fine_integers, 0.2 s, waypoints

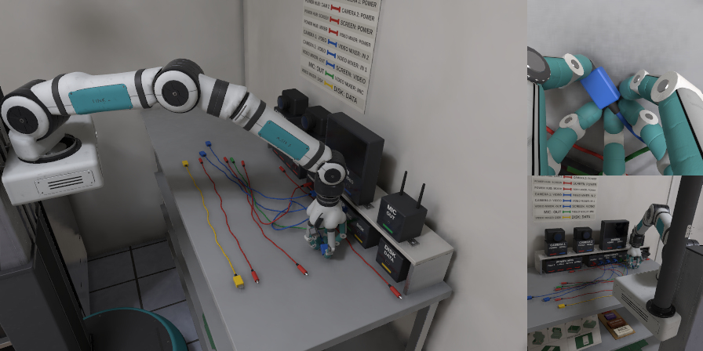R 692 -312 18, 1 2 -100, 25 97 2, 26, tips 0 -44 147, 19 -6 147, 7 7 147, -7 7 147, -19 -6 147. Base. Camera 211 -987 755, 34 77 -53, 92 -40 0
69160,-31167,1793,3973,31069,268,2615,0,-4407,14657,1884,-593,14668,668,689,14722,-669,683,14735,-1940,-636,14675,0,0,0

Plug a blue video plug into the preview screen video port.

69136,-31060,1659,3981,31162,-818,2354,0,-4444,14688,1900,-630,14722,449,603,14643,-454,603,14661,-1964,-640,14706,0,-6,0
